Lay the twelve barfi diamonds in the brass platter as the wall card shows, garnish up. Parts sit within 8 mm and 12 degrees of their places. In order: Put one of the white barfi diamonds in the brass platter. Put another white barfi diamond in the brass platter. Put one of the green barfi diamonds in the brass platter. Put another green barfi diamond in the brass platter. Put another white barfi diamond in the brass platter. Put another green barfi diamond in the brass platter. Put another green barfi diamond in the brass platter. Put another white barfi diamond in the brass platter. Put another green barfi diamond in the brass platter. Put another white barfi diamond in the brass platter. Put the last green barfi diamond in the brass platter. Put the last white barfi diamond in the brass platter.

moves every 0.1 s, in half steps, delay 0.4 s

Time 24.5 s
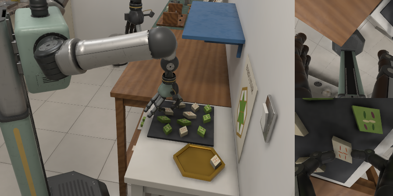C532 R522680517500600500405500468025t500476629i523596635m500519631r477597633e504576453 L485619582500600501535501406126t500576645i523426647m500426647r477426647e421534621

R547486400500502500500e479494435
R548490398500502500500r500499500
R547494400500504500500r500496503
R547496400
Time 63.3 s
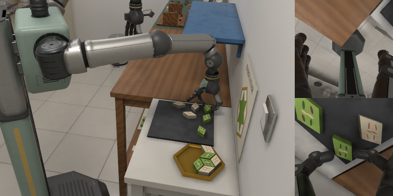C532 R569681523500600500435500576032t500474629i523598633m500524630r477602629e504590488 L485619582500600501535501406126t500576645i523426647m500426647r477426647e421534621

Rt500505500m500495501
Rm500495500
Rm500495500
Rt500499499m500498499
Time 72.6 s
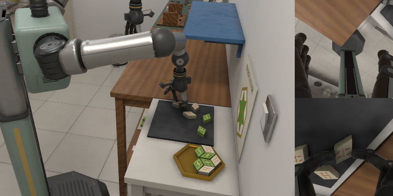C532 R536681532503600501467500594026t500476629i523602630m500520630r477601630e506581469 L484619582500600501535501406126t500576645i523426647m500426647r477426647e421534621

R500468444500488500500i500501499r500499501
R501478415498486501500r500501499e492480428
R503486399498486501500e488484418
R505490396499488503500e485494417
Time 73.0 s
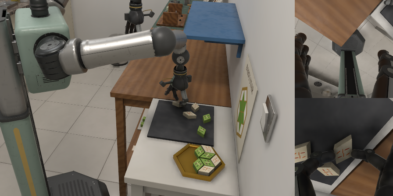C532 R536678530503600501465500594025t500477629i523593637m500520631r477594636e506579467 L485619582500600501535501406126t500576645i523426647m500426647r477426647e421534621

R503494397499488503500e481498419
R503494397498488501500e477494425
R503496397498486501500
R504496401498486501500
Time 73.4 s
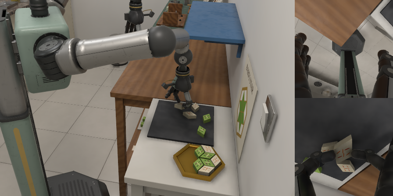C532 R537673514503600501455501590025t500477629i523591639m500520631r477592638e504575452 L485619582500600501535501406126t500576645i523426647m500426647r477426647e421534621

R503498399498488501500
R502500402499488503500
R503502399499488503500
R503504403498488501500e467506447
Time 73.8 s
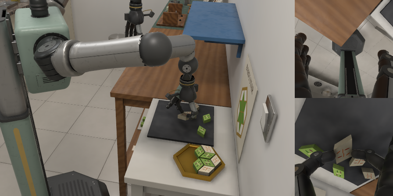C532 R538672492502600501447500585025t500477629i523591639m500520631r477591639e499574434 L485619582500600501535501406126t500576645i523426647m500426647r477426647e421534621

R502506417498488501500
R502506436498488501500
R499508461498490501500
R499510481497492499500
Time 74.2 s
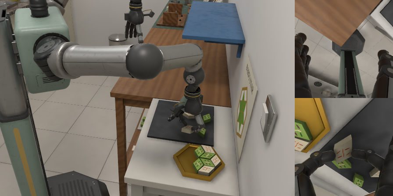C532 R539672470500600501439500579025t500477629i523591639m500520631r477591639e491577419 L485619582500600501535501406126t500576645i523426647m500426647r477426647e421534621

R498506494
R497500499500498500500
hold
hold
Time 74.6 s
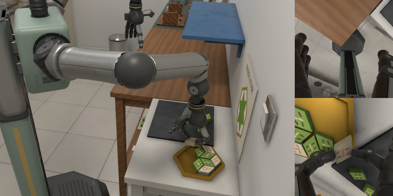C532 R540674455500600500432500574025t500477629i523591639m500520631r477591639e486578411 L485619582500600501535501406126t500576645i523426647m500426647r477426647e421534621

hold
hold
R497496503
hold
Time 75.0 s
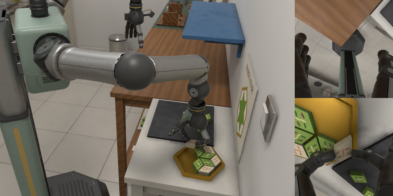C532 R540675454500600500431500572025t500477629i523591639m500520631r477591639e486579411 L485619582500600501535501406126t500576645i523426647m500426647r477426647e421534621

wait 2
R497504503
R497512503
R499516503500498500500
R498518501
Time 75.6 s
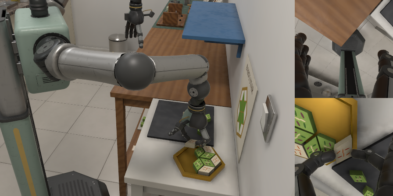C532 R540675455500600500431500572025t500477629i523591639m500520631r477591639e486579411 L485619582500600501535501406126t500576645i523426647m500426647r477426647e421534621

R496516502
R496512502t500502499i500503498m500497499r500503498
R498506501t500501500i500501499m500499500r500501499
Rt500499500i500500501m500501500r500499500
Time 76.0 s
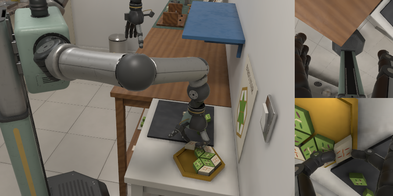C532 R540678455500600500430500572025t500477629i523591639m500520631r477591639e487580411 L485619582500600501535501406126t500576645i523426647m500426647r477426647e421534621

Rr500499501
Rt500498500m500502500r500498502
Rt500497500i500504497m500504500r500503498
Rt500498500i500506495r500508494
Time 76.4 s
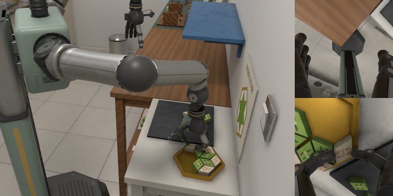C532 R540681455500600500430500571025t500477629i523592638m500520631r477592638e487581412 L485619582500600501535501406126t500576645i523426647m500426647r477426647e421534621

Ri500508493r500506496
Ri500508494r500510492
Rr500505496
Rr500505495
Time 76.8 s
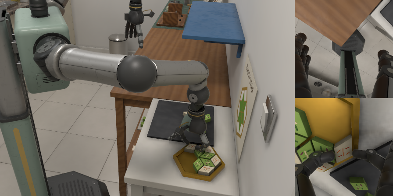C532 R540681455500600500430500571030t500475629i523592638m500523631r477591639e487581412 L485619582500600501535501406126t500576645i523426647m500426647r477426647e421534621

Ri500506494
Ri500504496r500503497
Rr500502498
Ri500502498
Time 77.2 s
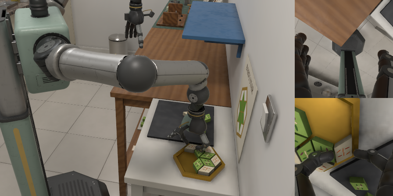C532 R540681455500600500430500571032t500474629i523597634m500524631r477600632e487581412 L485619582500600501535501406126t500576645i523426647m500426647r477426647e421534621

R496496502
R497484503499496498500i500502498
R502474510499490498500r500503498
R513470531500482500500
R527472556500476500500r500504496
R541482578498474501500r500503497e547476582
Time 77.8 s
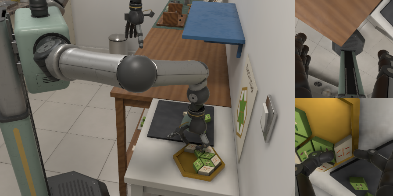C532 R540681455500600500430500571033t500474629i523597634m500524631r477598633e487581412 L485619582500600501535501406126t500576645i523426647m500426647r477426647e421534621

R547492591498476501500e551482598
R542502586500476500500e545494592
R530510568500476500500
R515518537499478498500
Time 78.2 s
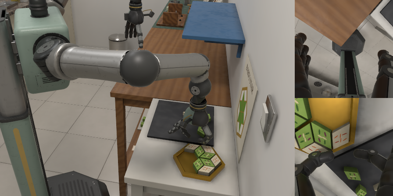C532 R543675461500600500422500562033t500474629i523596635m500524631r477600631e490578417 L484619582500600501535501406126t500576645i523426647m500426647r477426647e421534621

R505520513501484497500
R501512502502492499500
hold
hold
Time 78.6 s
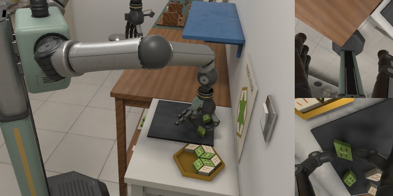C532 R552676479499600499412500547033t500474629i523596635m500524631r477602629e499576435 L485619582500600501535501406126t500576645i523426647m500426647r477426647e421534621

hold
R496506502
R496514502t500502500i500507494m500498500
R498510501500498500500t500505500m500494500
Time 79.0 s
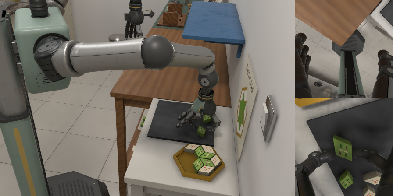C532 R553679480500600500408500540033t500474629i523596635m500524631r477602629e500577437 L485619582500600501535501406126t500576645i523426647m500426647r477426647e421534621

hold
Rt500504500m500494499
Rt500500499i500502498m500497498
Rt500501498i500499501m500496497r500495504
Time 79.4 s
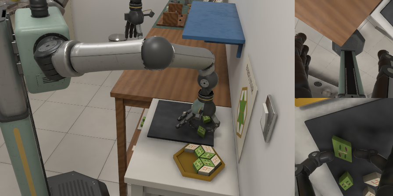C532 R553681481500600500408500540032t500474629i523596635m500524631r477602629e501578437 L485619582500600501535501406126t500576645i523426647m500426647r477426647e421534621

Ri500497502r500494505
R498492501t500503499i500496503m500496499r500494505
R497480499499498498500r500494504
R493466494499488498500i500494504r500494505
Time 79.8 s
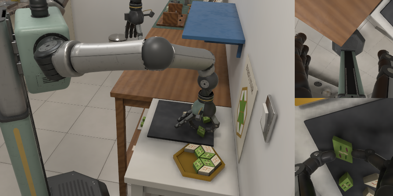C532 R553681481500600500408500539026t500477630i523601631m500520631r477602629e501578437 L485619582500600501535501406126t500576645i523426647m500426647r477426647e421534621

R487458484500476500500i500494504r500494504
R477462460498470501500i500494504r500495503
R468472433498470501500
R462484418500470500500
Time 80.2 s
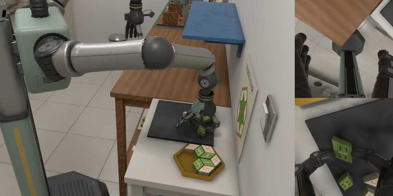C532 R554680480500600500408500539025t500476629i523596634m500520631r477595635e500577437 L485619582500600501535501406126t500576645i523426647m500426647r477426647e421534621

R459492417501470502500
R458498416499470503500
R461500421498470501500
R463506433498470501500
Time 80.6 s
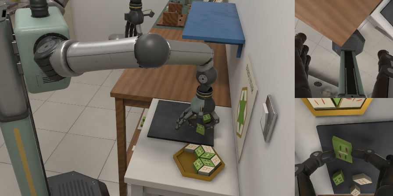C532 R549672472501600500402501519025t500476629i523590638m500520631r477589639e496573428 L485619582500600501535501406126t500576645i523426647m500426647r477426647e421534621

R472510449498470501500
R482512468498474501500
R490512487500480500500
R494506496500490500500
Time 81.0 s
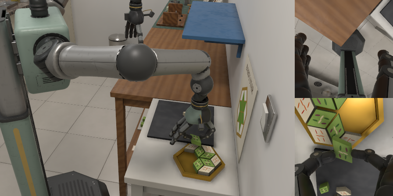C532 R541672454500600500400500497025t500476629i523590639m500520631r477589639e486575412 L485619582500600501535501406126t500576645i523426647m500426647r477426647e421534621

R497500499
hold
hold
R497504503500498500500e504512500
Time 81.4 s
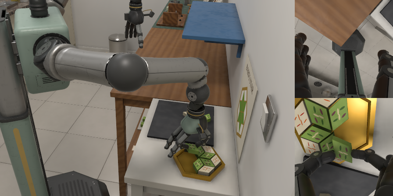C532 R537675446500600500403500477025t500476629i523590639m500520631r477589639e481577406 L485619582500600501535501406126t500576645i523426647m500426647r477426647e421534621

R499510503e508516503
R498516501e508516503
R499518503e505512502
R496516502e506510504
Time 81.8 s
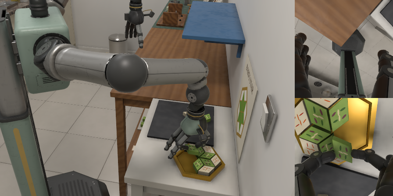C532 R537675446500600500403500476025t500476629i523590639m500520631r477589639e481578406 L485619582500600501535501406126t500576645i523426647m500426647r477426647e421534621

R498512501t500502499i500499501m500497499
Rt500501500i500499500m500499500
Rt500499500i500500499m500501500
Ri500501499
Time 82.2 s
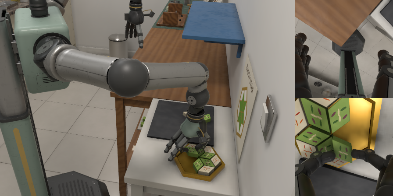C532 R537679446500600500403500476025t500476629i523590639m500520631r477589639e482581406 L485619582500600501535501406126t500576645i523426647m500426647r477426647e421534621

R496498502t500498500m500502500
Rt500497500i500505497m500504500r500506496
Rt500498500i500509494r500509494
Ri500510493r500509494
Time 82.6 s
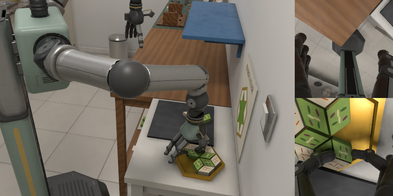C532 R537681446500600500403500476026t500476629i523588639m500520631r477589639e482582406 L485619582500600501535501406126t500576645i523426647m500426647r477426647e421534621

Ri500508494r500508494
Rr500506495
Ri500503498
hold
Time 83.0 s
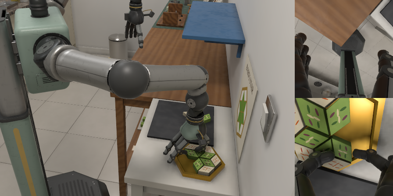C532 R537681446500600500403500476031t500474629i523594636m500523631r477593636e482582406 L485619582500600501535501406126t500576645i523426647m500426647r477426647e421534621

hold
R498484505500496500500i500501499
R498472512500494500500
R501468534499492498500
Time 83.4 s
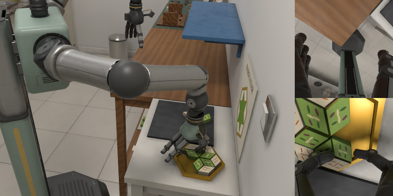C532 R537681446500600500403500476033t500474629i523602629m500524631r477602630e482582406 L485619582500600501535501406126t500576645i523426647m500426647r477426647e421534621

R506472560499488498500
R508478588498486501500
R511482604498486501500
R512488612500488500500e549478581
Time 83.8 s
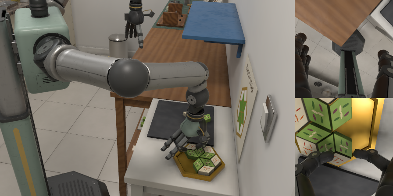C532 R538677448500600500404500473033t500474629i523601630m500524631r477602629e482581406 L485619582500600501535501406126t500576645i523426647m500426647r477426647e421534621

R511492610502488499500e544478586
R510494608500488500500e541486589
R511498610500488500500
R511504610502488499500
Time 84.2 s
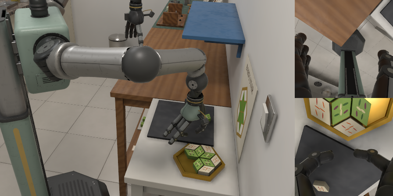C532 R540673467500600499407500463033t500474629i523601630m500524631r477602629e490577417 L485619582500600501535501406126t500576645i523426647m500426647r477426647e421534621

R510508608502486499500
R509514589500486500500
R507518573500488500500
R502520542501490497500
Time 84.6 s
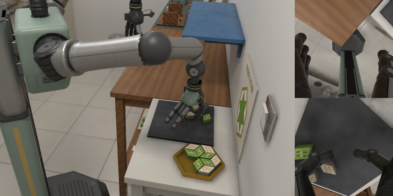C532 R543673491500600499411500455033t500474629i523601630m500524631r477602629e499573436 L485619582500600501535501406126t500576645i523426647m500426647r477426647e421534621

R500518515501492497500
R498512501
R499504498500498500500
hold
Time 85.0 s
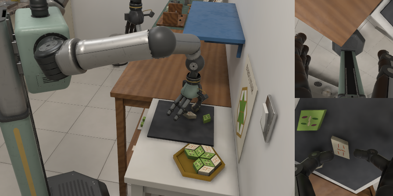C532 R546677510500600499415499447033t500474629i523601630m500524631r477602629e504576454 L485619582500600501535501406126t500576645i523426647m500426647r477426647e421534621

hold
R496506500
R496512500t500502500i500501499m500498500
R497510499t500505500m500494500
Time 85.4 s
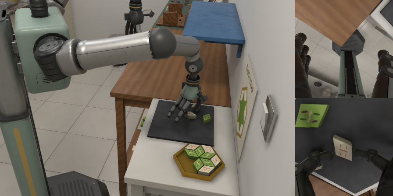C532 R546679510500600500417500444033t500474629i523601630m500524631r477602629e505577456 L485619582500600501535501406126t500576645i523426647m500426647r477426647e421534621

Rt500505500
Rt500504500m500495499
Rt500500499m500497498r500499501
Rt500501498i500499501m500496497r500495504
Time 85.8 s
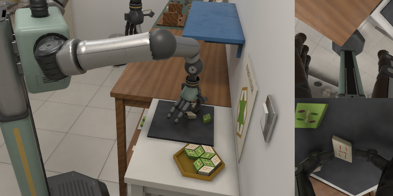C532 R546681510500600500417500444031t500474629i523601631m500523631r477602629e505578456 L485619582500600501535501406126t500576645i523426647m500426647r477426647e421534621

R497498499t500502499i500497503m500495498r500494505
R498490501i500496503m500496499r500494505
R497478499500502500500t500503499i500496503r500494505
R495466487500506500500i500497503r500493505
R493460468500508500500i500495503
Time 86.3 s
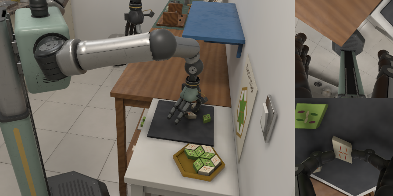C532 R546681510500600500417500444026t500476629i523600632m500519630r477600631e505578456 L485619582500600501535501406126t500576645i523426647m500426647r477426647e421534621

R488466436500510500500i500497502e485478443
R483478407500510500500i500500499r500497502e479484422
R482486395500510500500e474494411
R482490395500510500500e471502415
